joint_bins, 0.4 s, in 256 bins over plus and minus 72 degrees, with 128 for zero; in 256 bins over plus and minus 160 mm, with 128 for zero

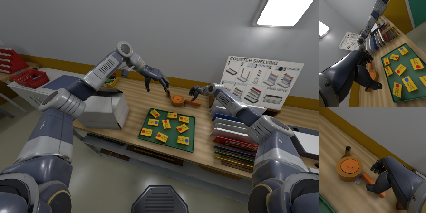R joints 35 71 -82 44 83 -36 5, 729 -246 100, 10 27 -96, 99 3 11, 45, tips 15 17 124, 21 77 125, 4 77 125, -12 78 122, -28 80 109. L joints 19 86 -68 54 113 -82 -65, 579 15 294, 6 -16 -99, 14 98 -15, 83, tips 15 2 125, 21 -96 125, 4 -96 125, -12 -96 121, -27 -97 106. Torso joints 654. Base. Head 0 47. Camera 115 -1 664, 67 0 -74, 0 -100 0

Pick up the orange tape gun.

123 128 129 119 128 130 131 121 128 128 128 128 128 128 128 128 128 128 128 128 128 128 128 128 128 128 128 128 128 128 221 128 128 128 128 128 128 128 128 128 128 128 128 128 128 128 129 128 128 128 128 128
